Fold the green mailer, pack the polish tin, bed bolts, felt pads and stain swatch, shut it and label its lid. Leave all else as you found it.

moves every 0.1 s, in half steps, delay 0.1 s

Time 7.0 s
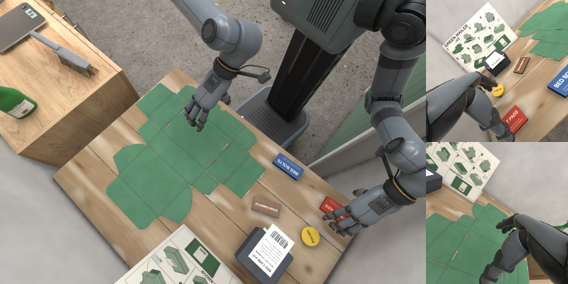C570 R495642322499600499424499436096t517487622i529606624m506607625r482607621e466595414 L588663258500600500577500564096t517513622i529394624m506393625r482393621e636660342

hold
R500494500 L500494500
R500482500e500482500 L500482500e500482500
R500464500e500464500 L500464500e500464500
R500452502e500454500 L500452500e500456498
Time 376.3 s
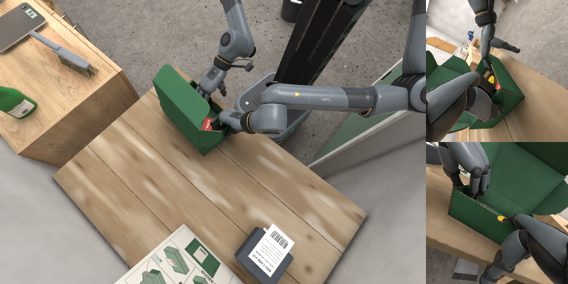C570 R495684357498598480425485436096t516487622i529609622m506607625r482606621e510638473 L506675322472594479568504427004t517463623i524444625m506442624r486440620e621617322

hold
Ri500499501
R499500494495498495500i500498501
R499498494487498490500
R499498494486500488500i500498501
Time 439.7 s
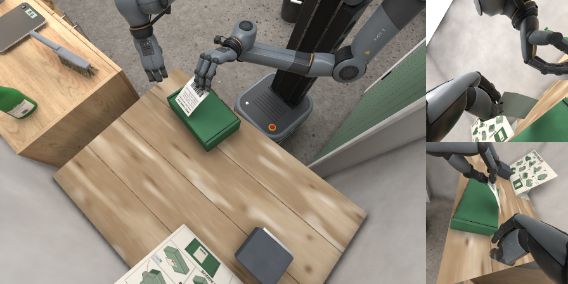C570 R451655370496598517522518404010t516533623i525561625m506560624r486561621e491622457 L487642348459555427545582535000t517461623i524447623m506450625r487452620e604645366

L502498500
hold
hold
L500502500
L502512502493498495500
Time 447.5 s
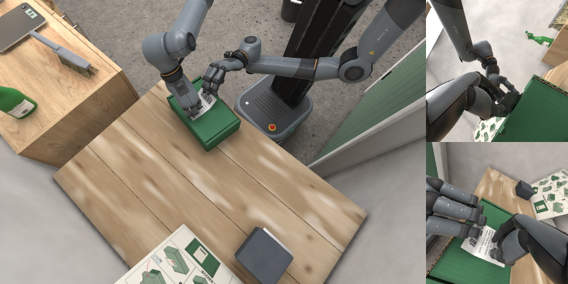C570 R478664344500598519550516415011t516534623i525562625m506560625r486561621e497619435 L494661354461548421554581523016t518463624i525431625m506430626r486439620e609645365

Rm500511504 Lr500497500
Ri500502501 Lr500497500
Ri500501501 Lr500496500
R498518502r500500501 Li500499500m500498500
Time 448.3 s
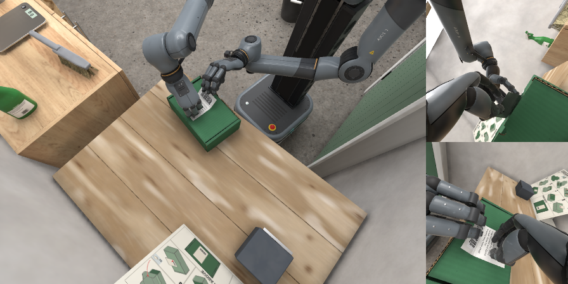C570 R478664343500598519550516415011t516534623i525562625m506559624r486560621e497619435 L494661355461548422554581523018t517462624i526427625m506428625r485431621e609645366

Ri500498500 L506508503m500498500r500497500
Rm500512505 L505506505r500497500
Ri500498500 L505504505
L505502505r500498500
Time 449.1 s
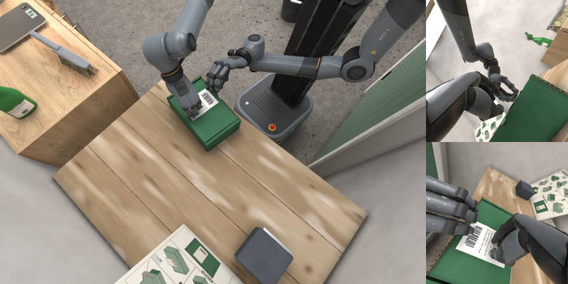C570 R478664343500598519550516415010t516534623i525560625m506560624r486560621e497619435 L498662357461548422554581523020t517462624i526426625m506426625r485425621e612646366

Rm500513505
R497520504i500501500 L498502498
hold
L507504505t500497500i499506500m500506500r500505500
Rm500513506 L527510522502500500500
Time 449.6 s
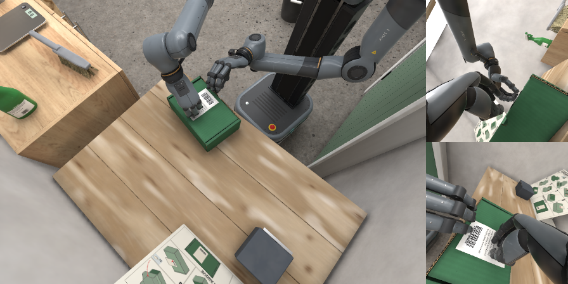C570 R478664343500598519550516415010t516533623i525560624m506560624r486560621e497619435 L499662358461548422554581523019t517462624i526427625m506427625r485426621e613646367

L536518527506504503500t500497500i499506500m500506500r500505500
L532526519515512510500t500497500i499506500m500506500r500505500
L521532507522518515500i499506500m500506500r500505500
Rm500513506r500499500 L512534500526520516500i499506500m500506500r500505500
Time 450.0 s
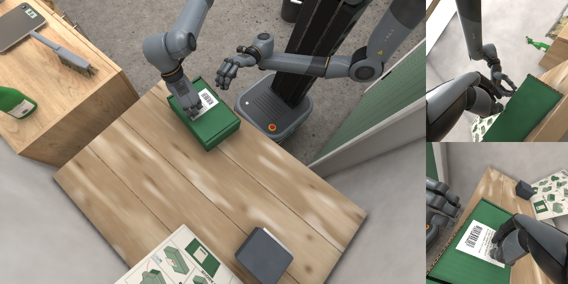C570 R478664343500598519550516415010t516533623i525560624m506560624r486561621e497619435 L505666363454552428551582526008t517458624i525434625m506434625r486432621e619646367

Rm500514506 L505536493526520516500i499507500m500506500r500505500
L498538488526518518500i499507500m500506500r500505500
L490536484520514513500i499507500m500506500r500505500
Rm500515506 L482528483511508508500i499507499m500507499r500506500
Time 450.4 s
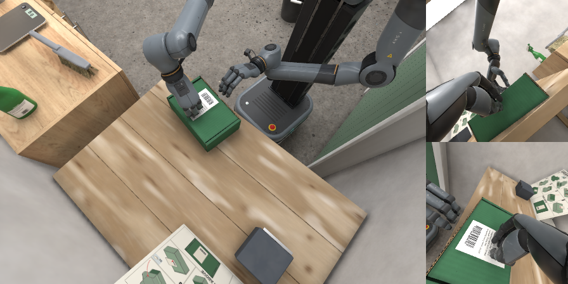C570 R478664343500598519550516415009t516533623i525560624m506559624r486560621e497619435 L506675362437557447545582535000t517458624i524443625m506442625r486439621e625644359

L478518483i499506499m500507499r500506500
L478508483t500493498i500505498m500502499r501508500
L480504483t502483493i499510496m500503498
L480502483t501489496i499506498m500501499
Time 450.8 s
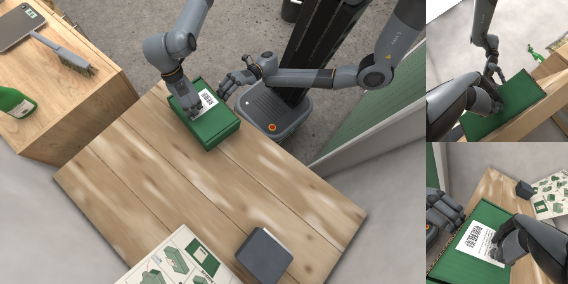C570 R478664343500598519550516415010t516533623i525560624m506559624r486560621e497619435 L502677359436557449544582536000t517458624i524447625m506448624r487446621e622644358

Rm500515506 L477502480t501496499i500502500m500498501
Rm500515506 L471504476t501497499i500501500
L471504476t501497499i500500499
R499524504 L473504478i500499500m500497501
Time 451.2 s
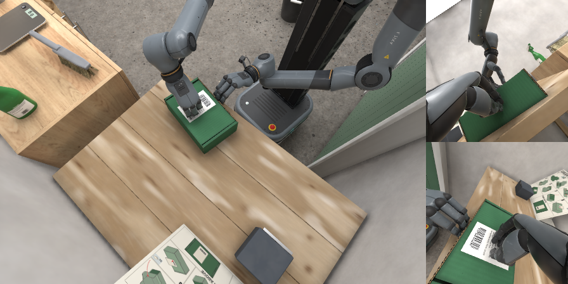C570 R478664343499598518550516415010t516533623i525560624m506560625r486560621e497619435 L499676357436557449544582536000t516459624i524449624m506450623r487448621e620644357

L479502481
L484504484t500496498
hold
Rm500514505
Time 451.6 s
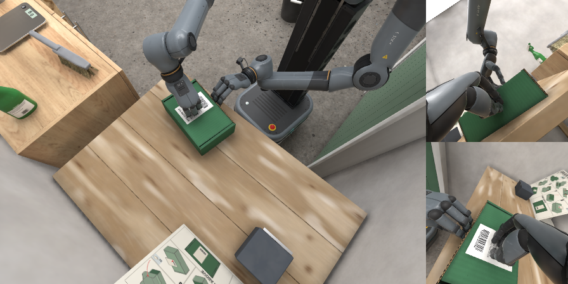C570 R478664343499598518550516415010t516533623i525560624m506561625r486560621e497619434 L497676355435557449544582536000t516459624i524449624m506451622r487448621e618644357

hold
L493504491
L500504498
Rm500514505 L504504501
L504502501
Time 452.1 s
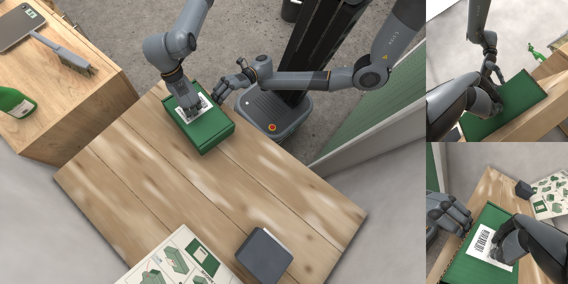C570 R478664343499598518550516415010t516533623i525560624m506560625r486560621e497619435 L497676356436557449544582536000t516459623i524448624m506449623r487448621e618644357

R499522506
hold
Ri500501501
hold
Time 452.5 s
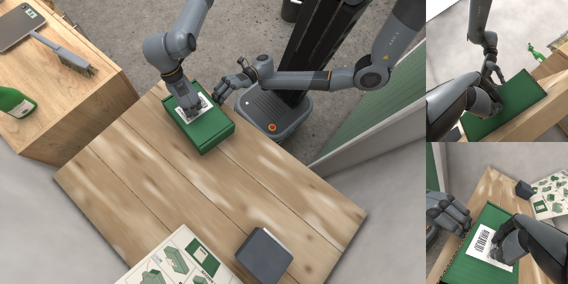C570 R478664343499598518550516415010t516533623i525560624m506560624r486560621e497619435 L498676356436557449544582536000t516458623i524447625m506447624r487448621e619644357

hold
L496504497
hold
hold
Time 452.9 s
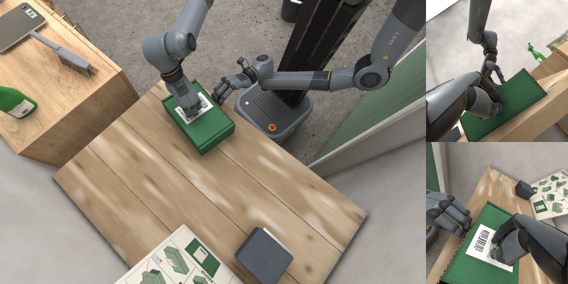C570 R478664343500598518550516415010t516533623i525559625m506560624r486560621e497619434 L498677356436557449544582536000t516458623i524447625m506447624r487448621e619644357

hold
R507520511504500499500i500502500
R521520523502500502500 Lt501496499i500502499
R534518533499500504500
R539518538i500500501
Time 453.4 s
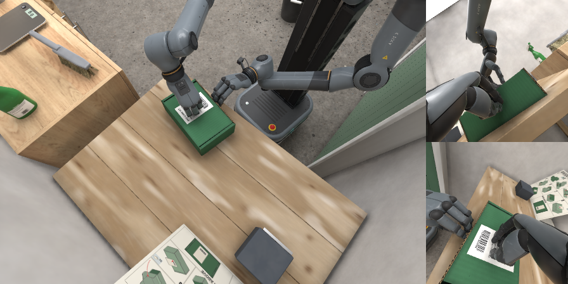C570 R480664345497599517549516414011t516533623i525561625m506561625r486560621e498623440 L498677356436557449544582536000t516458623i524447625m506447624r487448621e619644357

R525516538i500499500m500512505
R503518539m500510504 L496502497
R483518534
R469520522m500504502
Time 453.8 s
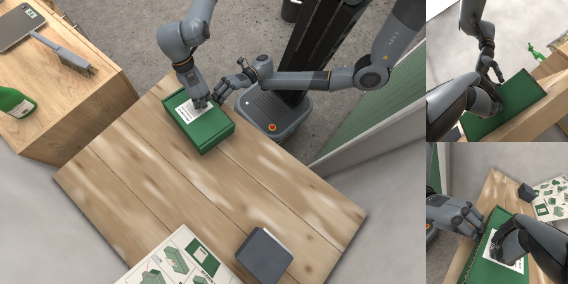C570 R484664351496599515549515414015t516534623i525560625m506569627r486560621e498626447 L498677356436557449544582536000t516457623i524447624m506447624r487448621e618644357

R459522504m500499501
R451522489m500497501
R452518481508502497500m500497501 L494504499
R457516478m500500502
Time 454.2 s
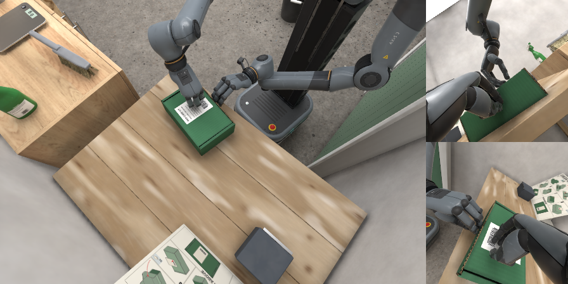C570 R477664351498599516550515415011t516533623i525560625m506563626r486560621e496622442 L498677356436557449544582536000t516457623i524447624m506447624r487448621e618644357

R459516474m500502502 L498502498
R460514472
R470514471502500498500r500501500
R490514468m500508504
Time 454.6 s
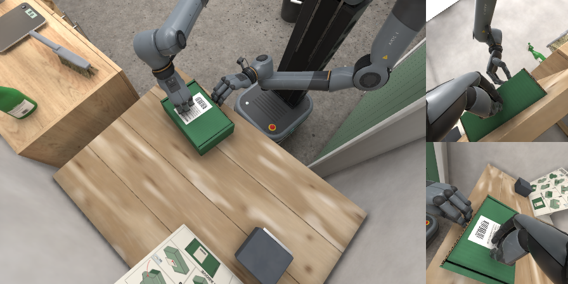C570 R470665346498598519550517415008t516533623i525560625m506557624r486559621e495617435 L498677356436557449544582536000t516457623i524447624m506446624r487448621e618644357

R509516465m500509504
R522514461m500511504
R529514466i500504501m500513505r500503501 L501502496
R536514477m500514505r500504502
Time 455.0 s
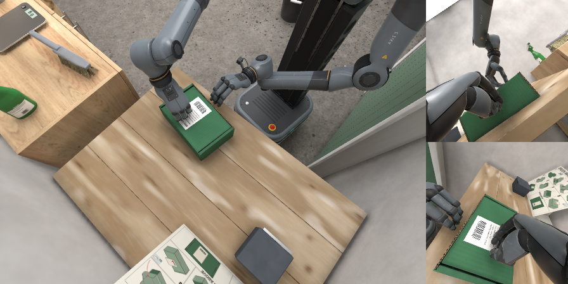C570 R471665339499598519550517415006t516534623i524557624m506555623r486558620e496612427 L497677356436557449545582536000t516457623i524447624m506446624r487448621e618644357

R540514492i500505501m500515505
R539514512i500505501m500515505r500504502
R536516527502500500500i500504501m500515505r500504501
R535516535i500502501 L498500500
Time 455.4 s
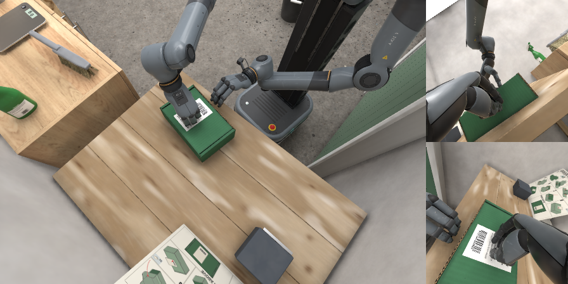C570 R478665336498598518550517415010t516534623i525561624m506559624r486560621e498615428 L498677356436557449544582536000t516457623i524447624m506446624r487448621e619644357

R537516536502500498500
R538516534502500498500i500499500r500499500
R536516531r500498499
R529516526i500498500m500509504
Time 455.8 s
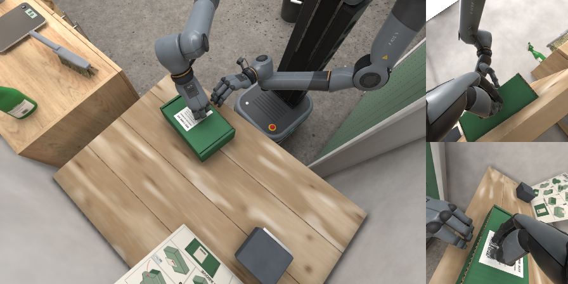C570 R485665342496599517549516414012t516534623i525562625m506562625r486563622e499623437 L498677356436557449544582536000t516457623i524447624m506446624r487448621e619644357

R518516519
R508516511m500508504r500499500
Rm500507504
Ri500500499
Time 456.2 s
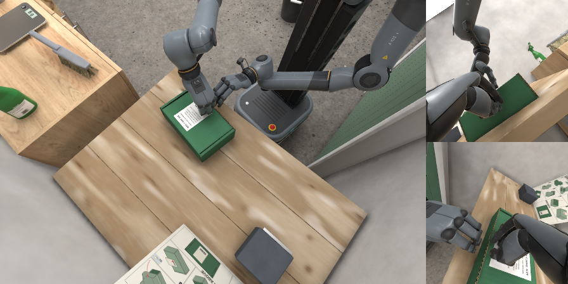C570 R489665345496599516549516414011t516533623i525560625m506563625r486561621e500626441 L498677356436557449544582536000t516457623i524447624m506446624r487448621e618644357

Rm500507504
R494510501m500507504
R475498492m500506504
R452490483 L498502500
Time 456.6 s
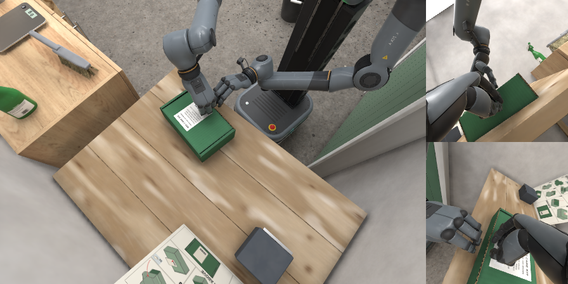C570 R487664344497598517549517415012t516533623i525560624m506564627r486560621e500624439 L498677356436557449544582536000t516457623i524447624m506446624r487448621e618644357

R439494475m500504502
R435500475502500498500m500501501
R435502475m500499500
R442506480
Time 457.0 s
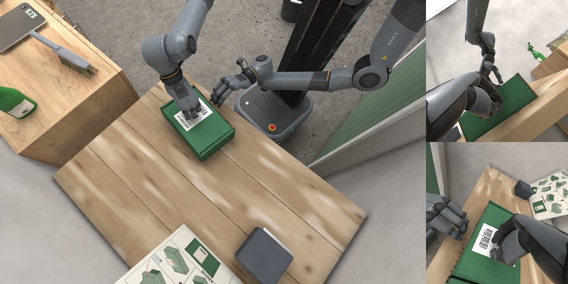C570 R476663340498598519550517415013t516533623i525560624m506565628r486560621e497618432 L497677356436557449545582536000t516457623i524447624m506446624r487448621e618644357

R456512486m500499500
R471516494m500500499
Rm500500499
R494512501
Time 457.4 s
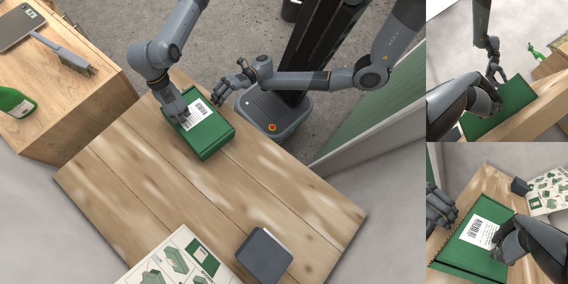C570 R468664337498598519550517415010t516533623i525560624m506560625r486560621e496610424 L498677356436557449544582536000t516457623i524447624m506446624r487448621e618644357

Rm500502501
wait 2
R497510504m500504502
R497512504
Rm500504503
R497514504m500505503
Ri500500501
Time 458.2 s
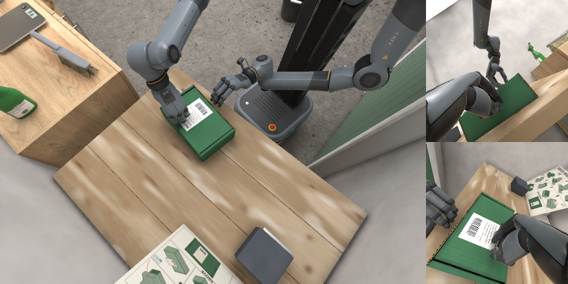C570 R468665337498598518550517415009t516533623i525560624m506558623r486560621e496609424 L498677356436557449544582536000t516457623i524447624m506446624r487448621e618644357

R503512496i500500501
R512512484m500506504
R520510473m500507504
R525508465500502498500i500504501m500509504
R531508466m500510504
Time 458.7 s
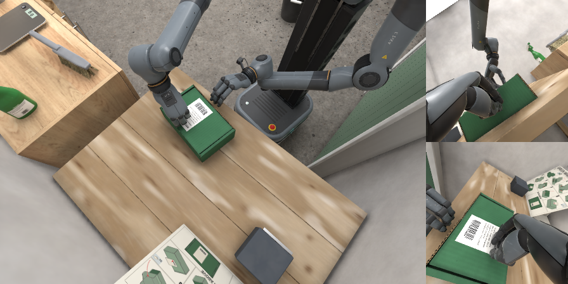C570 R469665334498598518549517415006t516533623i524557624m506556623r486560621e498608421 L497677356436557449545582536000t516457623i524447624m506446624r487448621e618644357

R534508475500500500500i500505501m500511504
R536508489m500512504 L500500498
R535510509i500504501m500512504
R535512525m500511504
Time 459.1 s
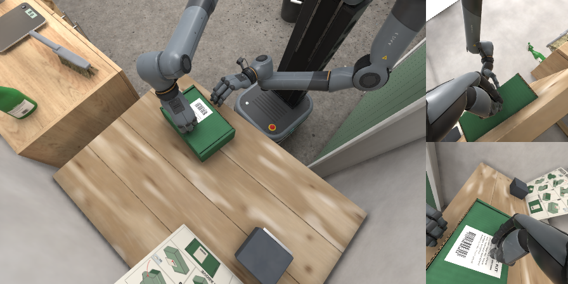C570 R476664329498598518549517414009t516534623i525560625m506558624r486560621e500608419 L497677356436557449545582536000t516457623i524447624m506446624r487448621e618644357

R534512531500500500500i500502501m500510504
R536514533 L498500502
R536514533m500508504
R536514531i500500499m500507504
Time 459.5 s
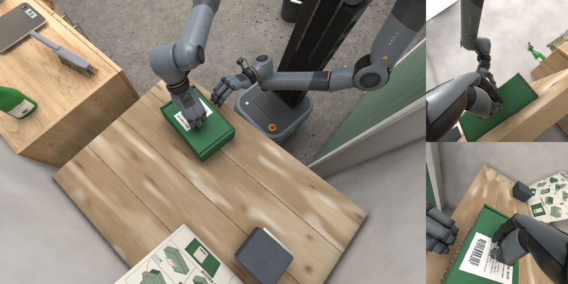C570 R483664333497599516549516414012t516534623i525562625m506562625r486560621e500617428 L498677356436557449545582536000t516457623i524447624m506446624r487448621e619644357

R536514531 L500502498
R532514529i500499499m500506503
R527514524i500499500
R518512519502500498500
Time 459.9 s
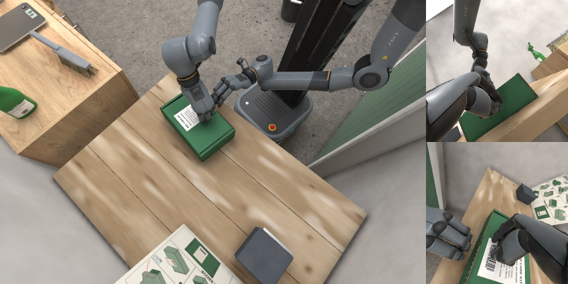C570 R489665339496599516549516414011t516533623i525562625m506561625r486560621e501624435 L498677356436557449544582536000t516457623i524447624m506446624r487448621e618644357

R510512512i500499500m500506503
hold
hold
R501512506502500500500
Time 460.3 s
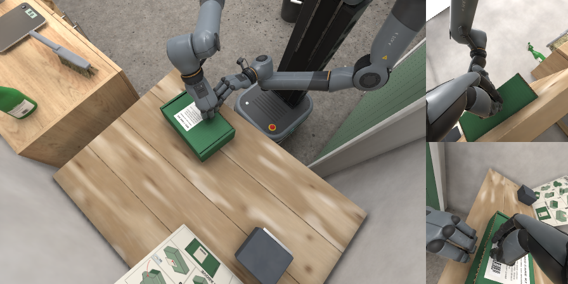C570 R491665340496599515549515414011t516533623i525561625m506561625r486560621e502625437 L498677356436557449545582536000t516457623i524447624m506446624r487448621e618644357

R499512506497500508500m500506503
R497514506492500511500
R493514505490500513500m500505503
R488512510492500511500
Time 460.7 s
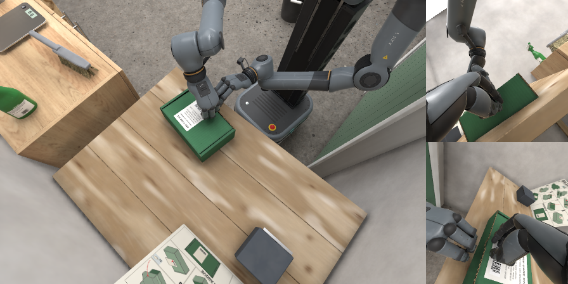C570 R491665341490599510548514413011t516533623i525560625m506561625r486560621e502627439 L498677356436557449544582536000t516457623i524447624m506446624r487448621e618644357

R479512519
R474512529
R471512534m500502502
R473512535
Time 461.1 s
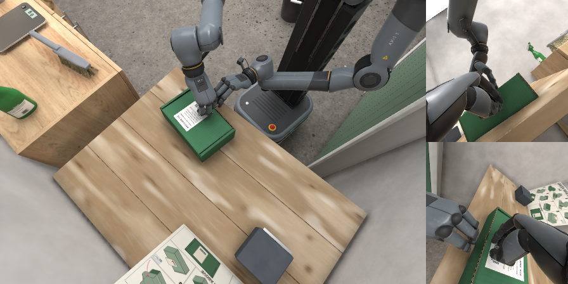C570 R488665344486599507548513413012t516533623i525560624m506563626r486560621e502628444 L498677355436557449544582536000t516457623i524447624m506446624r487448621e619644357

R473512535m500500501
R475512533
R480512527m500500501
R487512518m500500501
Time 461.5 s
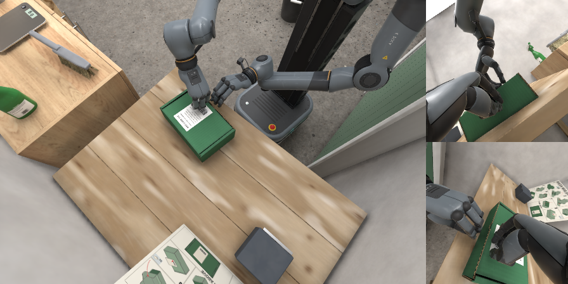C570 R483665350487599507548513413011t516533623i525560624m506562626r486560621e500629449 L498677356436557449544582536000t516457623i524447624m506446624r487448621e618644357

hold
hold
Rm500500501
Rm500499500
R495496509t500495500i501505500m500506500r499506500 L507488505t501499500i500499500m500498500r500498500
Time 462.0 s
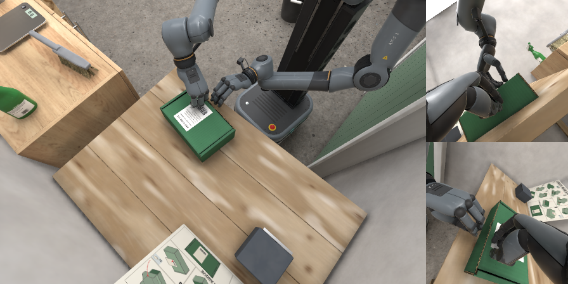C570 R482665351487599507548513413010t516533623i525560624m506561626r486560621e500629450 L498677356436557449544582536000t516457623i524447624m506446624r487448621e618644357

R491462519t500489500i501513500m500510500r499509500 L526462516t500512502i501488502m500492501r499491501
R488434529t500484500i502518500m500514499r499515500 L536438513t501524502i502475502m500480502r498473501
R481430546t500482500i502518500m500514499r498517500 L531422498t501529501i502474500m500476500r497470500
R473442561500502500500t500484500i501514500m500514499 L519416482500498500500t500525499i502483499m500482500e529488480
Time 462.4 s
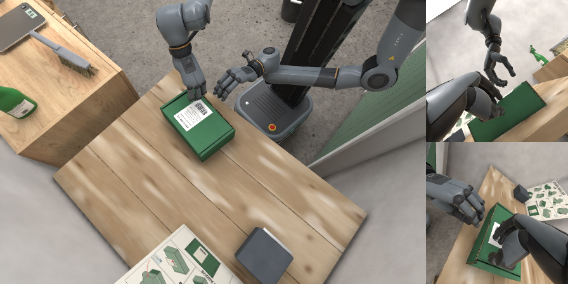C570 R479656356487599508547513413035t516522624i526574625m506572625r485572621e498628453 L503667358436558449545582536023t517472625i526430627m506434626r486432623e625643356

R468454568496508497500m500511500r499511500 L510416473i501489498m500486499r499489498
R463466572493514495500 L505416468m500492500
R463474576489522492500i500501500 L505416468
R463480577487526490500r500501500 L504422472i500499500r500499500
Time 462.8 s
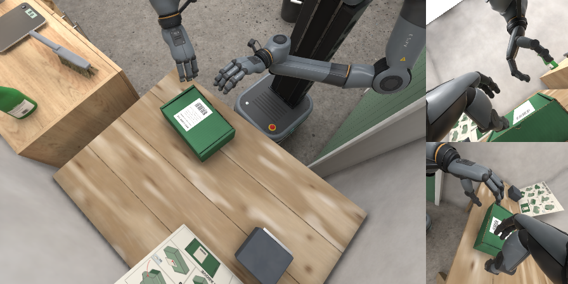C570 R472647371489599504541508409059t516509623i527585625m506584625r484585621e496628464 L505649352437558449545581537059t516491624i527416625m506416625r484415621e630641353

R463484576485528490500e531520565 L503440478
R465486574485528490500 L500462486
R463488574485528490500 L499484492
R466488568487526490500
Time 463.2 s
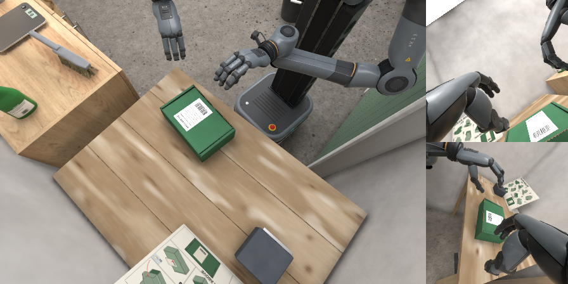C570 R464643389497600493518493402060t516508623i527585625m506585625r484585621e504632482 L506637347437558449545582537060t516492624i527415625m506415625r484415621e631640350

R474490553491520493500 L500500500
R485494532495512495500
R494498515498506498500
hold
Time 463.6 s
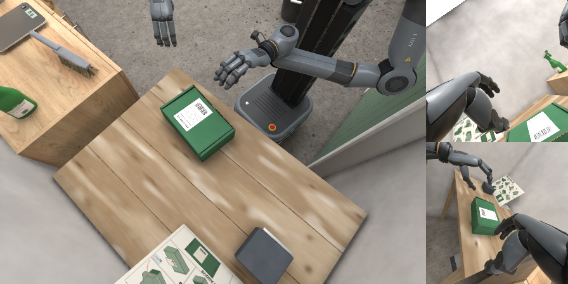C570 R460641397500599487507487401060t516508623i527585625m506585625r484585621e508633487 L506637347436558449545582536060t516492624i527415625m506415625r484415621e631640350

hold
hold
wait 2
L502498502
hold
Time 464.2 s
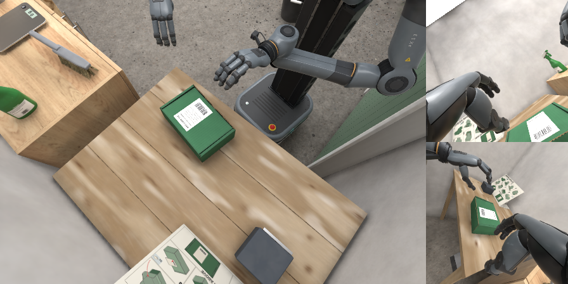C570 R460641397500599488507488401060t516508623i527585625m506585625r484585621e508633487 L506637347436558449545582536060t516492624i527415625m506415625r484415621e631640350

hold
hold
hold
hold
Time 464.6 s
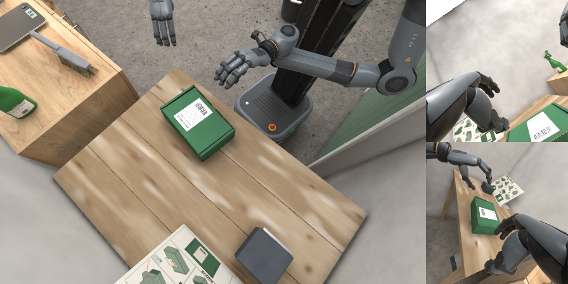C570 R460641397500599488507488401060t516508623i527585625m506585625r484585621e508633487 L506637348436558449545582536060t516492624i527415625m506415625r484415621e631640350

hold
hold
hold
hold
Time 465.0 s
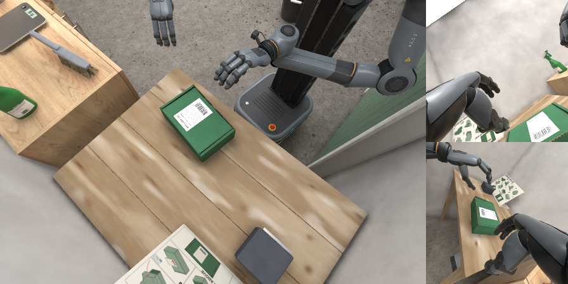C570 R460641397500599488507488401060t516508623i527585625m506585625r484585621e508633487 L506637348436558449545582536060t516492624i527415625m506415625r484415621e631640350

done
